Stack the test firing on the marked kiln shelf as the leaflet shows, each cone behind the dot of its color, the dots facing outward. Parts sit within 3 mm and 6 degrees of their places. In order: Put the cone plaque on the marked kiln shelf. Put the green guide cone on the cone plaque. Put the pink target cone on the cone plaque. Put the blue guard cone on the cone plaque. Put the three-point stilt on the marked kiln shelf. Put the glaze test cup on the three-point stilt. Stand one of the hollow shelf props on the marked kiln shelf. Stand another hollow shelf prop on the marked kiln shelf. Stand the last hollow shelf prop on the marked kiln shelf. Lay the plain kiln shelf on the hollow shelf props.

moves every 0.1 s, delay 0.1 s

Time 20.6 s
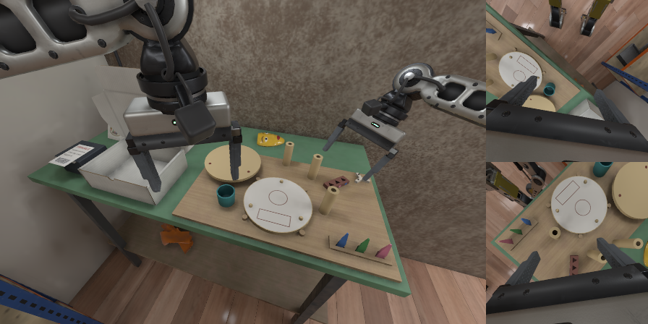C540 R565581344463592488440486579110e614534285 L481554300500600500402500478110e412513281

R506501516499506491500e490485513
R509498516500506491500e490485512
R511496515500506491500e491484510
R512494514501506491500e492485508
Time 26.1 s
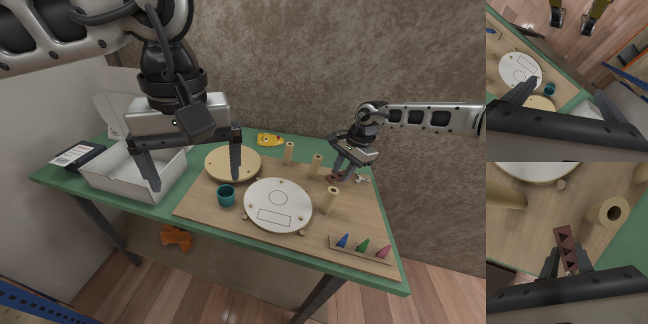C540 R576602358492600498468500595030e605524294 L481554300500600500402500478110e412513281

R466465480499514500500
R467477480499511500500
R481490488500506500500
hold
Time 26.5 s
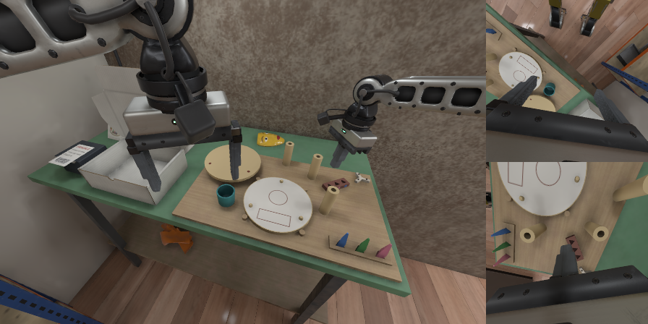C540 R563589350492600499484500599000e607520292 L481554300500600500402500478110e412513281

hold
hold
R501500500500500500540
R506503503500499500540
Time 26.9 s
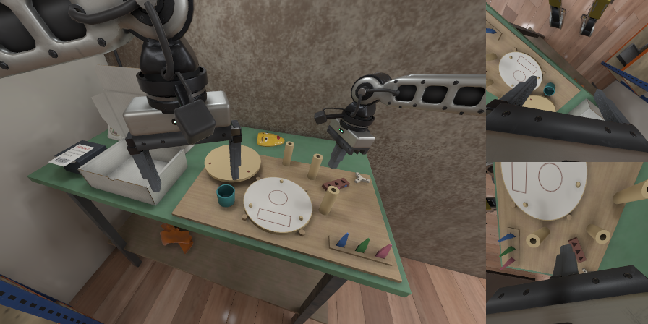C540 R563589350492600499485500599000e607520292 L481554300500600500402500478110e412513281

R512508506500497500540
R522517511500494500519
R529525514500492500500
R528533513500490501500
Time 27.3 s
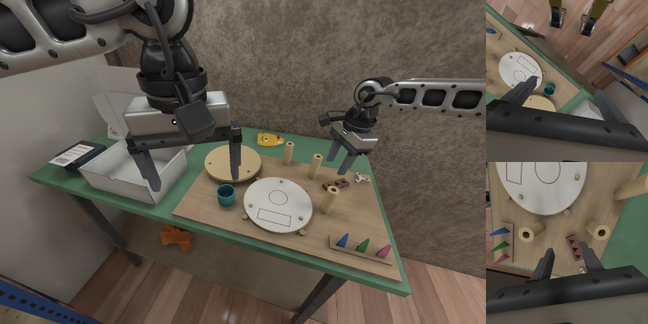C540 R568592353492600499481500598050e607522292 L481554300500600500402500478110e412513281

R521536510500489500500
R512530506500492500500
R504520503500496500500
R500510500
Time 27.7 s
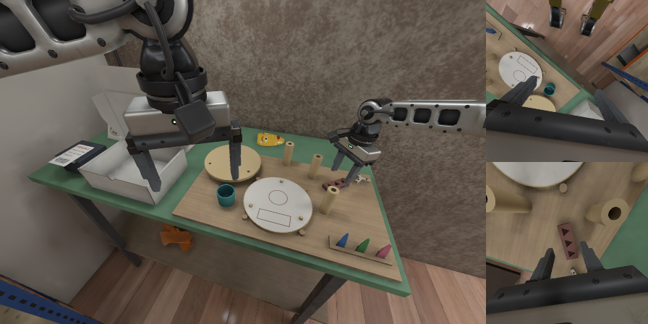C540 R578607357492600497467500594050e605528295 L481554300500600500402500478110e412513281

hold
hold
hold
hold
R500503500
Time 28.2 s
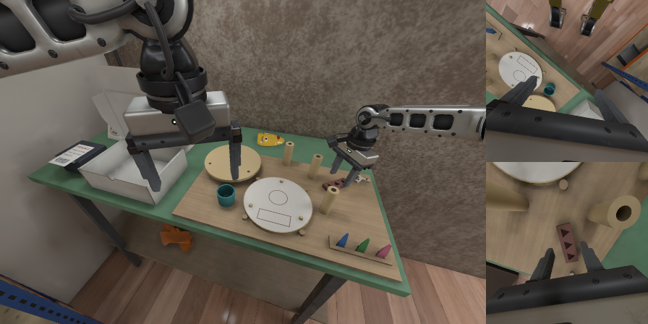C540 R577609357492600497466500594050e605529295 L481554300500600500402500478110e412513281

R499508501500499500500
R499515501
R499519501
R500517500
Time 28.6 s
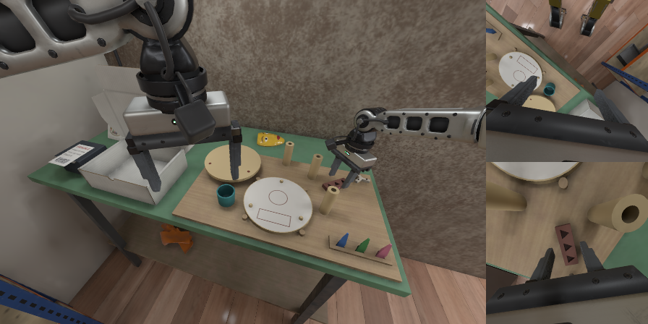C540 R577612357492600497466500594050e604530296 L481554300500600500402500478110e412513281

R500511500
R500505500
hold
hold
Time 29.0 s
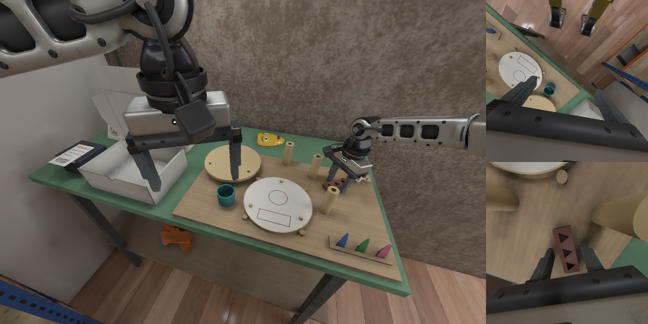C540 R577617357492600497465500594050e603532297 L481554300500600500402500478110e412513281

R500500500500500500460
R500500500500500500460
R500500500500500500465
hold
